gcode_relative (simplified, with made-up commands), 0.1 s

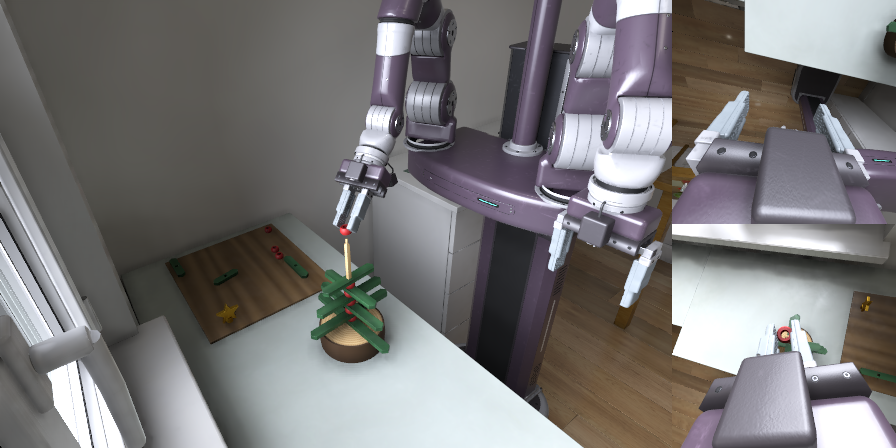R 433 -44 1092, 67 25 -70, 36 -93 0, 21. L 282 347 1120, 0 0 -100, 0 -100 0, 94. Base. Camera 842 544 1529, -47 -71 -52, -81 58 -6

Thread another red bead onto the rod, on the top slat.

T1 G91 G1 X-0.5 Y-0.2 Z-3.1 A0.0 B0.0 C0.0 S13.8
